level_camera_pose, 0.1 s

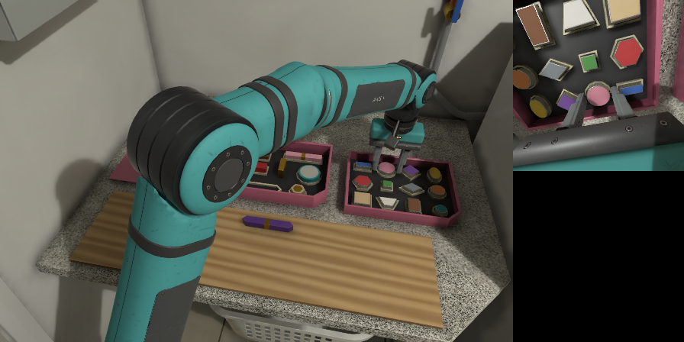R 302 652 722, 0 100 0, -98 0 21, 45. Camera 678, -2 68 74, 100 2 0
R576663430500600500402500521045

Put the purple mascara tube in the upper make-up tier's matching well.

R576662430500600500402500521053
